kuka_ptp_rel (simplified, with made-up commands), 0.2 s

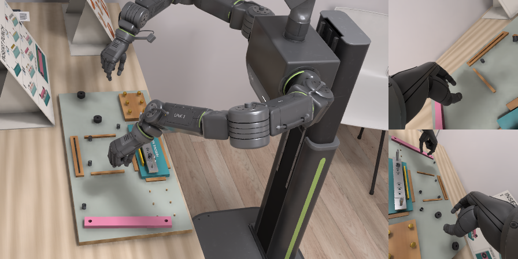R joints 90 61 -90 108 85 -54 9, 535 -201 173, 0 0 -100, 77 64 0, 18, tips 13 18 104, 13 61 105, 5 37 62, -8 34 56, -18 33 50. L joints 108 36 -125 105 57 -52 85, 570 141 108, -1 0 -100, -100 1 1, 11, tips 12 -23 104, 12 -56 105, 5 -36 62, -8 -34 56, -18 -33 50. Torso joints 689. Base. Camera 827 1305 1208, -29 -73 -62, -96 26 14

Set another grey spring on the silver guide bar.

L: PTP_REL {A1 -3.16, A2 0.34, A3 2.37, A4 -9.95, A5 5.21, A6 3.62, A7 -10.97}
L: GRIP(11.0)
